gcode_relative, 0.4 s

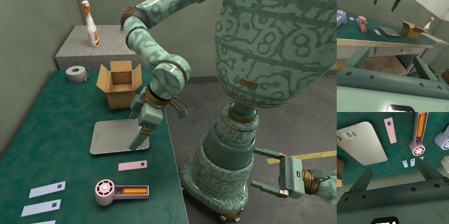R 503 -205 999, 35 -36 -86, 71 70 0, 110. L 318 136 897, 24 -97 -7, -96 -25 9, 110. Camera 744 80 1404, -61 -42 -67, -59 81 4

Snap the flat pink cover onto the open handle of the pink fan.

T1 G91 G1 X-0.1 Y0.4 Z-0.4
T2 G91 G1 X-0.1 Y0.0 Z-31.0
